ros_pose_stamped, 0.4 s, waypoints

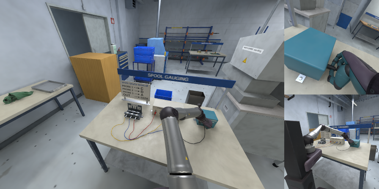R 577 -427 39, 28 -11 -95, -37 -93 0, 3, tips 16 34 106, 18 58 108, 6 45 63, -10 42 56, -22 42 51. Base. Camera 30 150 747, 83 -3 -55, -3 -100 0
pose: {position: {x: 0.5769, y: -0.4272, z: 0.0387}, orientation: {x: 0.971, y: -0.188, z: 0.148, w: 0.030}}
gripper: {position: 0.0027}
thumb: {thumb_x: 0.0163, thumb_y: 0.0340, thumb_z: 0.1056}
index: {index_x: 0.0183, index_y: 0.0584, index_z: 0.1080}
middle: {middle_x: 0.0064, middle_y: 0.0450, middle_z: 0.0629}
ring: {ring_x: -0.0098, ring_y: 0.0423, ring_z: 0.0559}
little: {little_x: -0.0219, little_y: 0.0421, little_z: 0.0505}
base: {forward: 0.0000, left: 0.0000, turn_left: 0.000}

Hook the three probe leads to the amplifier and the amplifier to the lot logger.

pose: {position: {x: 0.5908, y: -0.4297, z: 0.0407}, orientation: {x: 0.970, y: -0.189, z: 0.149, w: 0.031}}
gripper: {position: 0.0000}
thumb: {thumb_x: 0.0206, thumb_y: 0.0547, thumb_z: 0.0934}
index: {index_x: 0.0230, index_y: 0.0365, index_z: 0.0920}
middle: {middle_x: 0.0065, middle_y: 0.0443, middle_z: 0.0626}
ring: {ring_x: -0.0099, ring_y: 0.0425, ring_z: 0.0559}
little: {little_x: -0.0216, little_y: 0.0421, little_z: 0.0504}
base: {forward: 0.0002, left: 0.0000, turn_left: 0.000}
